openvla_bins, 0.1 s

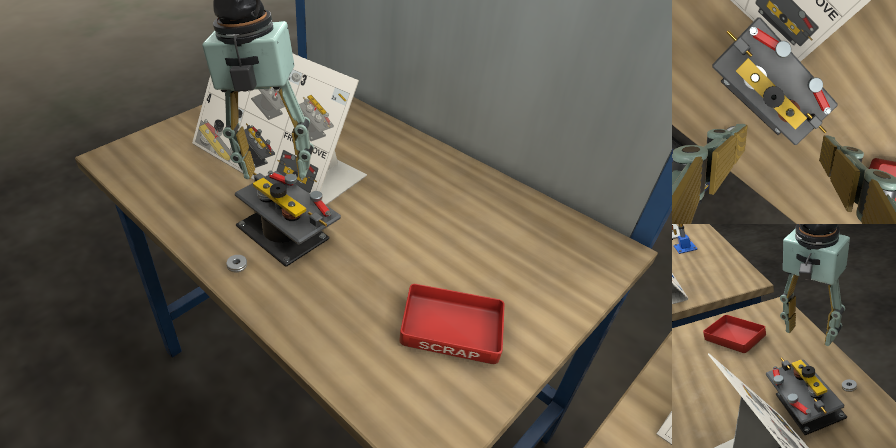R -111 -109 1006, 12 79 61, 98 0 -20, 90. Camera 802, 0 -74 -67

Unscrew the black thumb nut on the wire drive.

129 122 139 133 149 155 131
